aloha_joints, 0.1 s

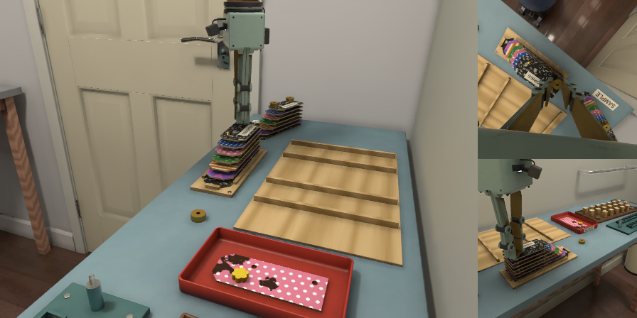R joints -53 36 98 0 45 24, 499 633 1030, 0 0 -100, -49 87 0, 26. Torso joints 145. Camera 808 -215 1302, -32 86 -41, 94 35 1
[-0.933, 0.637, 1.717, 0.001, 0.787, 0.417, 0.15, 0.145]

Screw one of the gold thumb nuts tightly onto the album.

[-0.933, 0.637, 1.718, 0.001, 0.787, 0.783, 0.09, 0.145]
